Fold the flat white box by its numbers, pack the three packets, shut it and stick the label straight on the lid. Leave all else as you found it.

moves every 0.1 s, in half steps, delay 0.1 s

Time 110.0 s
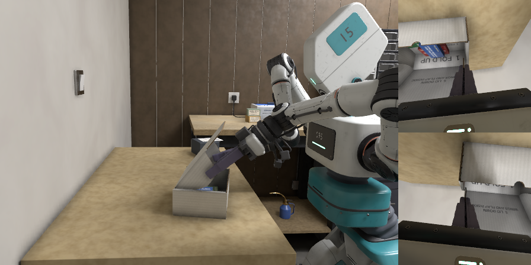C510 R514573515407533515483496402002e577491553 L508571464423564508493504400002e593508394

Re491508496 L502504500500500500500
R500502500500500500500
hold
hold
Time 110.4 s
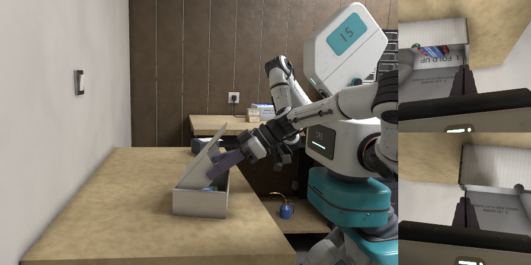C510 R514573515406531515482495402002e574494552 L508572464422562508493504400002e593509393

L502502500500500498518
hold
hold
hold
hold
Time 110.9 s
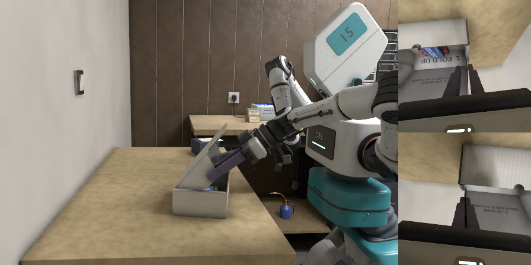C510 R514573515406531515482496402002e574494551 L508572464422562508493504400020e593509393

L498498500
L504494499
L519484499
L532474496e522510479
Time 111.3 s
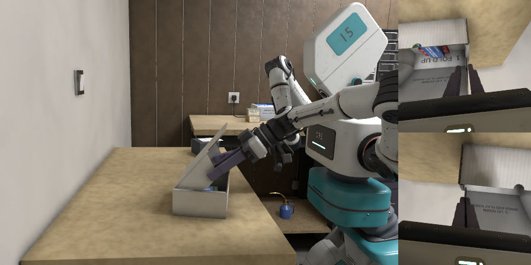C510 R514573515406531515482496402002e574494551 L509571463423563508493504400020e593509393

L541464492499502498500e530516472
L532468477493512494500e542518465
L507476454484528488500
R500502500 L486482441478542482540
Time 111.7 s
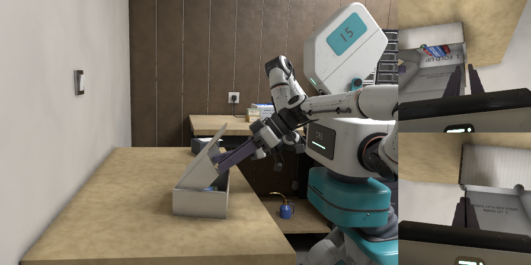C510 R514573515406531515483496402002e574494551 L516564460425565511486501401020e600512387

L475476451476548482500e514534477
L474466465474552481500e484518498
L469456482470556478500
L463446499468560478500
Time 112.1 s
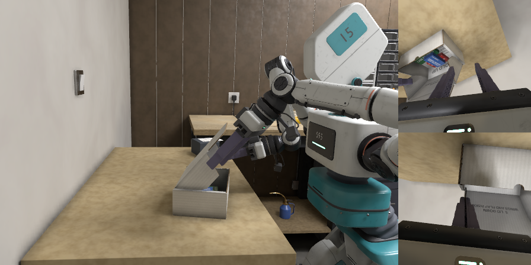C510 R514573515406530515482496402002e574494551 L511558450442578522451488414060e604518382

L461442507468560478500
L463442507470558478500
L467448510472554481500
L470454513473550483500e428464608
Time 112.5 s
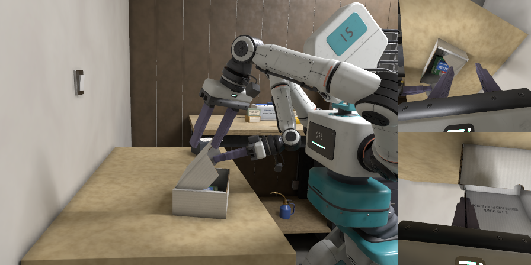C510 R514573515406530516482496402002e574494551 L503545451468592524417484447060e588510396

L479462528473546483500e436470618
L492478558475544484500e442482624
L504494583477542484500
L514504594479538486500
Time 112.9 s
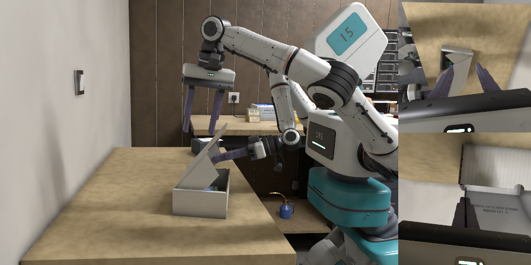C510 R514573515406531516482496402002e574494551 L500539461488598514402490483060e573504422

L520510594482534489500
L522512586484530490500
L524516568488524491500
L532528537493512494500
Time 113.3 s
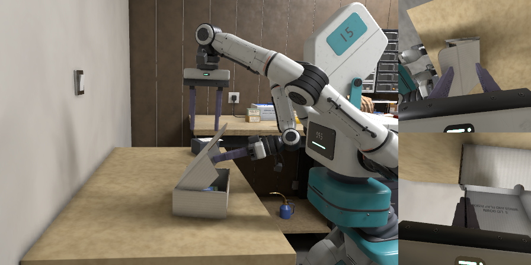C510 R514573515406531515482496402002e574494551 L505541481499600502400498509060e567506446

L537538507498504500500
L534552496
L526564496
L511560499e501508463
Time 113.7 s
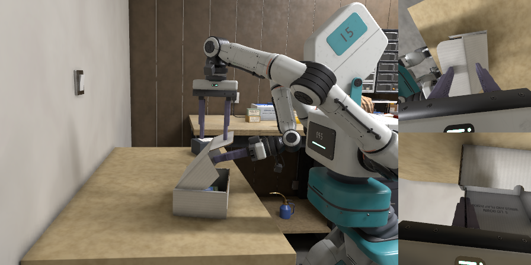C510 R514573515406529515483496402002e574494550 L513550483499600500401499513059e568505439

L498546500500500500500
L496526499
L498514500
hold
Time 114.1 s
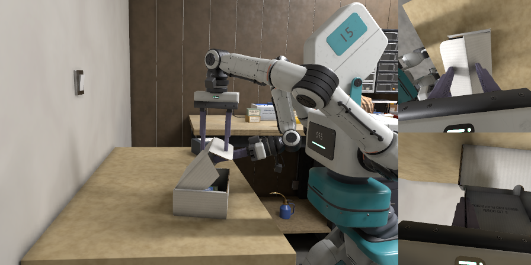C510 R514573515406530515483496402002e574494551 L513557483499600500401499513060e568506434

hold
R498500500500500498514
hold
L498506500501500502500
R500500500
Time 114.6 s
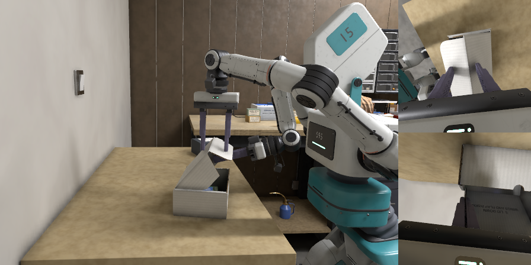C510 R514573515406530515483496402002e574494551 L513557483499600500401499513060e568506434

hold
hold
R502500499
R515496498
R532490496
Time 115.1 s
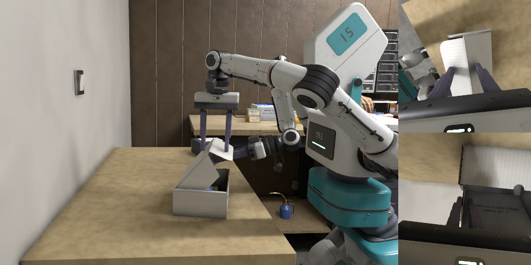C510 R514573515406531515483496402016e574494551 L513558483499600500401499513060e568506433

R551484492
R561482497500504500500 L496502499
R544482523500514500500e522486495
R516488553499524496514e513486516
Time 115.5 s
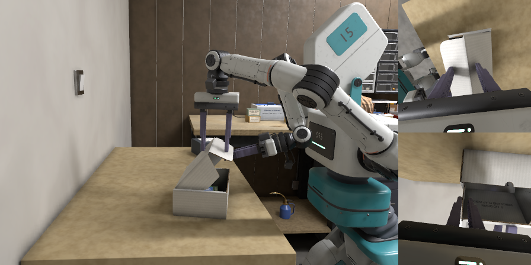C510 R525570514406531516482496402016e578491550 L513558483499600500401499513060e568506433

R485490570492520484500
R462494571483510471500
R447498557477494459500
R437502536472482454500
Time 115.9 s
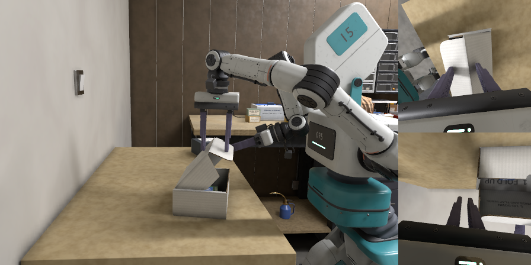C510 R523567527413543525469492405016e578489566 L513558483499600500401499513060e568506433

R431502528469476451500
R428502525469474451500
R425504520468472453500
R423506510468472453500
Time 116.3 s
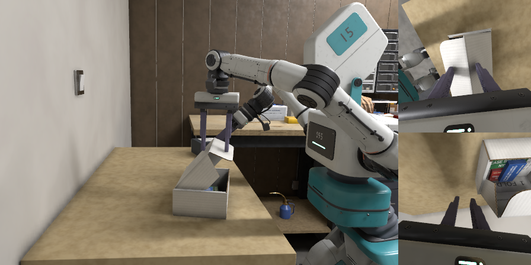C510 R509568534433574499479480404030e578501604 L513558483499600500401499513060e568506433

R422512489470474455500
R424520467473476460500
R429524453478480466500
R436524451481482470500
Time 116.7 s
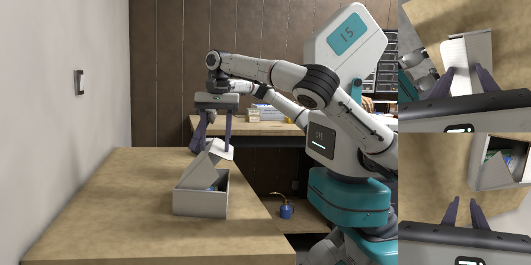C510 R492571533465588470487463408030e567516608 L513558483499600500401499513060e568506433

R444524445482486475500
R451526438484488480500
R459528432487490484500
R474534421492496490500
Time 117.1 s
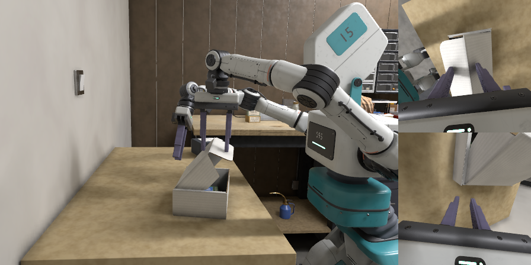C510 R480576520488588454489453412030e552527588 L513558483499600500401499513060e568506433

R489538413497500497500
R497538406
R499536411
R501530428
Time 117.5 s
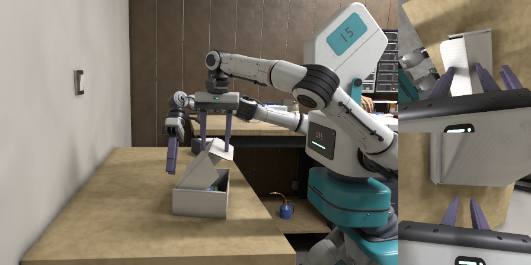C510 R477584502494587451489450414030e547534569 L513558483499600500401499513060e568506433

R500520451
R498510475500500500500
hold
R498500500
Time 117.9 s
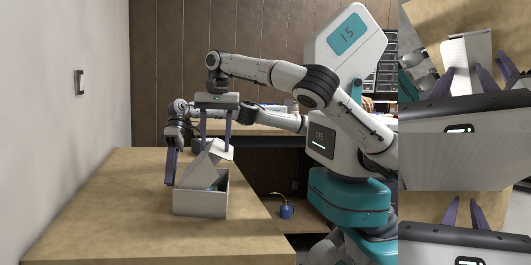C510 R477589490494587451489451414030e547537559 L513558483499600500401499513060e568506433

hold
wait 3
R498500501
hold
R500502500
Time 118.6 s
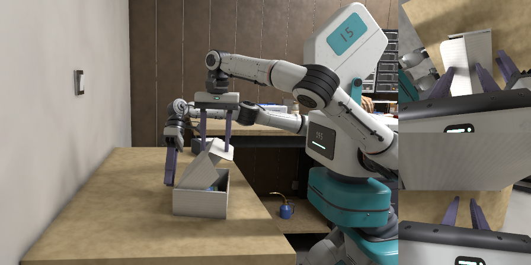C510 R477589490494587451489450414030e547537559 L513558483499600500401499513060e568506433

hold
hold
R504502499
R511504499 L496504499
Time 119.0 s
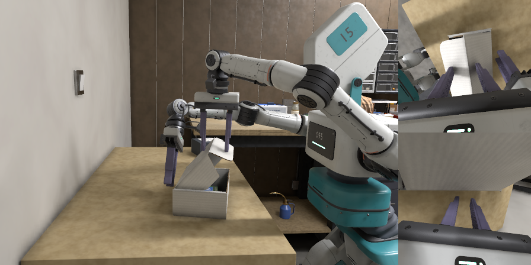C510 R477589490494587451489450414030e547537559 L513558483499600500401499513060e568506433

R519508497 L499510498500498508500
R526510494 L503518495502498517500
R524508496e504486532 L505530495504498526500
R517506498 L505540495504498532500
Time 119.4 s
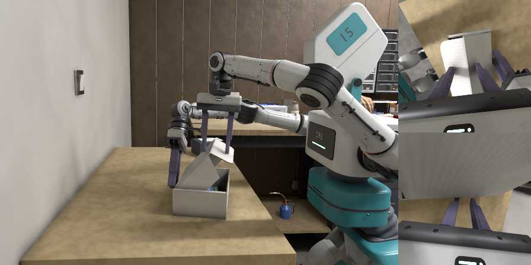C510 R481590489493587451489450414030e547536565 L514559483493600501401493513060e570505429

L500548498504500532500
L494550500504500526500
L487546501502500517500
L487540501503500513500
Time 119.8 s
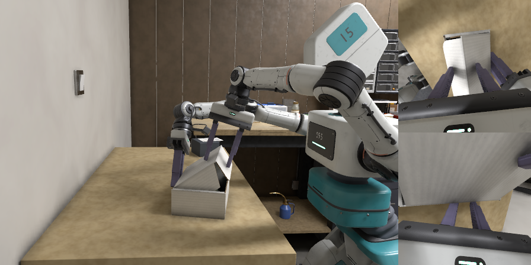C510 R483591489493587451489450414030e547534568 L515569482472596503405472512060e575505418

L494534499503498521500e515496481
R504500499 L505526497504498526500e527488476
R494488507 L511520497500500506500
R484470521 L511520497499500481500
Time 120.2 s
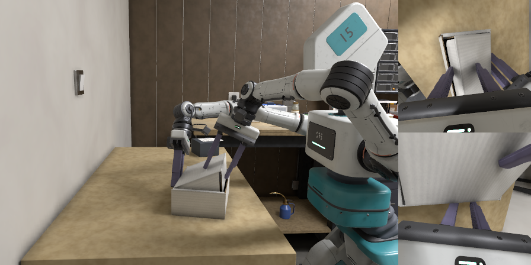C510 R483591489493587451489450414030e547534568 L514576482459591505410459511060e578504414

R485454552 L509520498496498466500
R496446581 L507518498495498462500
R506440600 L506516500495500462500
R513444606501496502500 L506516500497500464500
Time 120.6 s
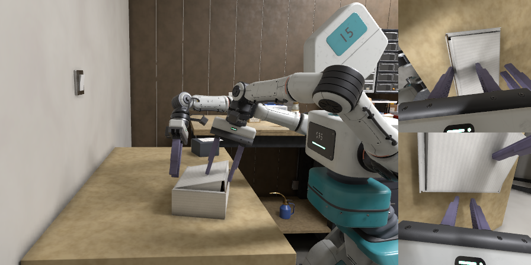C510 R481582500493587451489450414030e548531573 L516579482477597502403477512060e573507418

R521454613508488508500 L504520501497500470500
R531466617515482516500 L504522501499500479500
R536478618519474523500 L502514500500500490500
R542488620524468529500e556476596 L500502500499500496500
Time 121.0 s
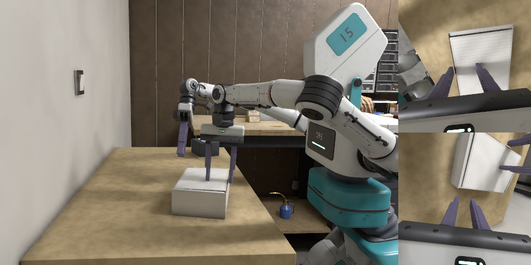C510 R486571524491589455499455411030e555525593 L517582482498600500401498512060e567512424

R544490620526466529500 L495482497
R544490620528466530500 L486460488500500500460
R542490620528466530500 L466450471500500500460
R543490618526466529500 L446452452500500500460
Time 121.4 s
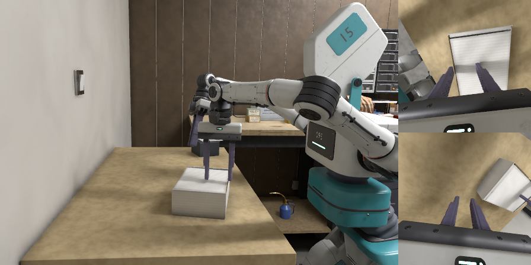C510 R495569551479593468530475408030e569522615 L516579481500600500401500512060e566512425

R541490617526466529500 L431468437500500500460
R543492618526466529500e587536573 L426484434500500500474
R543494618527466532500e592548568 L437492445
R541500617527466532500e596562561 L454494460
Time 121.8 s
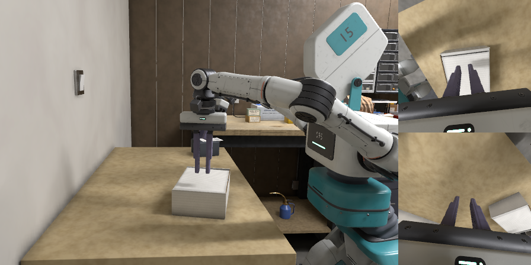C510 R505566576464591479555503417030e588528632 L502571469501600501401501512014e564515428

R541508617529464532500 L477498478
R539514617529462534500
R539516615529462534500
R542518613531462534500
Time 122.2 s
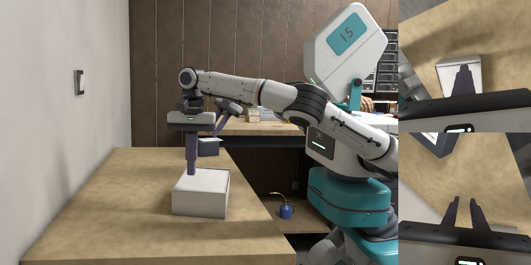C510 R514568602446583485571536439030e610546644 L496570463501600501401500512000e562517430

R540518613531462534500e602610495
R540518613530462536500e592602480
R540520611531462534500e575592471
R540518611531462534500e555578468
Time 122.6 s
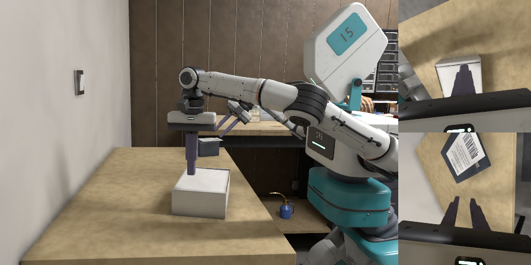C510 R524571627429569484570566471030e632569643 L496570463500600500401500512000e562517430

R538518611531462534500e538562470
R539518607531464534500e518546478
R532514586526470529500e503528486
R522510561518478519500e495512495
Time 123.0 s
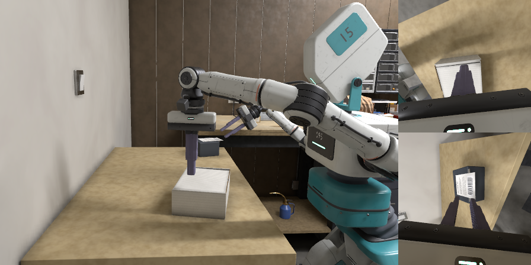C510 R533575651418552476553585505030e641583636 L496570463500600500401500512000e562517430

R511506530510488509500
R502502509 L500500500
hold
hold
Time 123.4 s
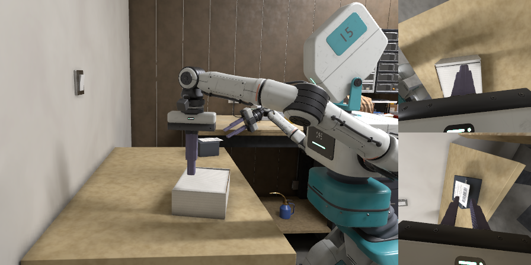C510 R536577659416547471543588518030e640585636 L496570463500600500401500512000e562517430

R487510495
R471518491
R462522488
R462522486
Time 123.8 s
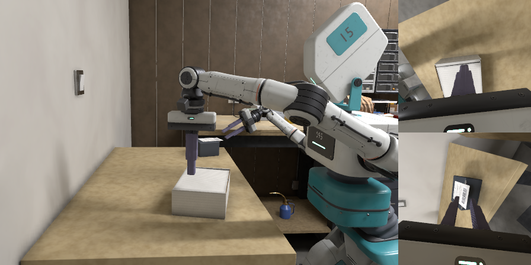C510 R533579658417547471544588518030e639585636 L496570463500600500401500512000e562517430

R470518488
R479510493e492506498
R490504498
hold
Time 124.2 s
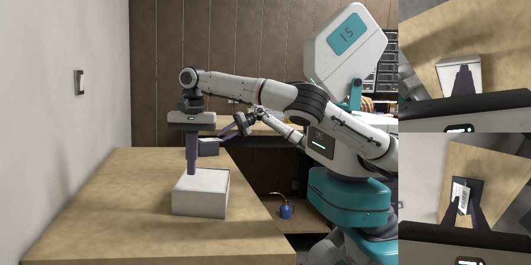C510 R526583656417547472544588518030e638584636 L496570463500600500401500512000e562516430

hold
R500500500500500500470
hold
hold
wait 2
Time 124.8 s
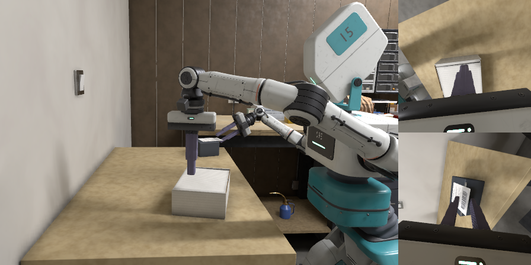C510 R526583656417547471544588518020e637585636 L496570463500600500401500512000e562516430

hold
R504518501501500496500
hold
hold
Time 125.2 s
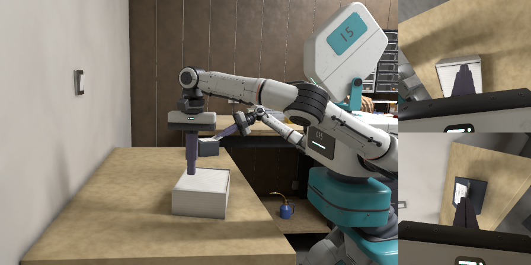C510 R525581655415545471541589517000e637585636 L496570463500600500401500512000e562516430

R504516501
hold
R504514501
R504506501
R504490501
R506458501
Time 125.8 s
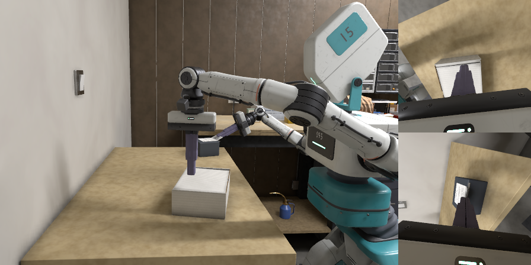C510 R525581655415545471542589517000e637585636 L496570463500600500401500512000e562516430

R510426502e485466517
R508408500e475462518
R503402495e473458518
R488420466500504500500e483470512
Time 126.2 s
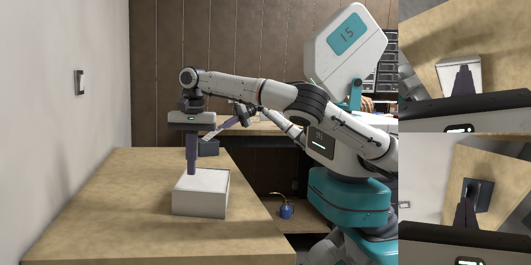C510 R527567656416547472543588518000e634578640 L496570463500600500401500512000e562516430

R471450433500508500500e492484506
R459478409500510500500e501492502
R452494395500510500500e500492502
R449502390500510500500e495486505
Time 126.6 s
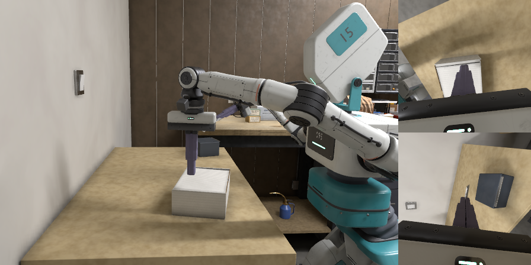C510 R521555643415547476545588516000e632573642 L496570463500600500401500512000e562517430

R449504388500510500500e484476508
R451504389498508501500
R451502391498508501500
R449504390500510500500
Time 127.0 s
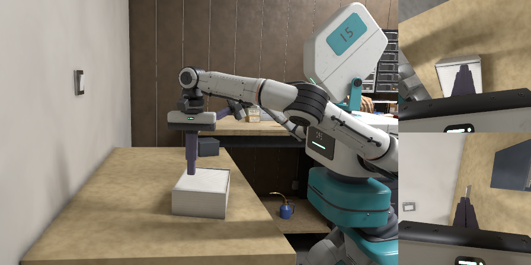C510 R510555619414547483546588512000e628567643 L496570463500600500401500512000e562517430

R449504390500510500500
R451504389498510501500
R457504390498510501500
R466504387500510500500e406406470
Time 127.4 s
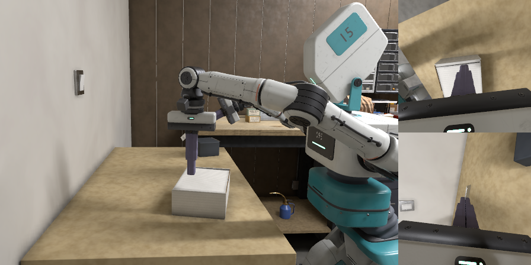C510 R499556595412547490546588509000e614550644 L496570463500600500401500512000e562517430

R478504383500512500500e404400455
R492500383498512501500e404406439
R505502380498510501500e405416425
R515504380498510500500e409424411
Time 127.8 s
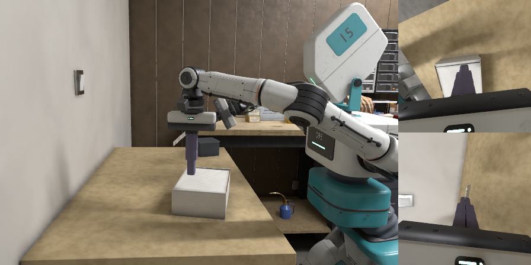C510 R493557570412547497547588505000e593529635 L496570463500600500401500512000e562517430

R519504381500510500500e414430398
R521502382500510500500e420438383
R523502382498510500500e431446373
R526504381498508500500e443456366
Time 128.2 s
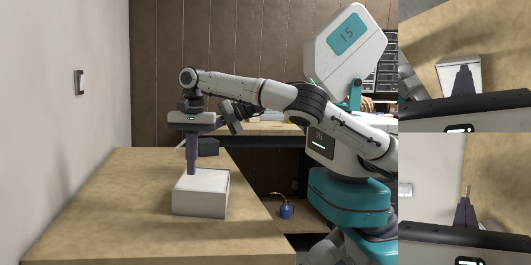C510 R497557544412547505547588501000e573514613 L496570463500600500401500512000e562517430

R524504380500508500500e454468361
R524504380500508500500e465480357
R524504380500508500500e478490358
R525502383500508500500
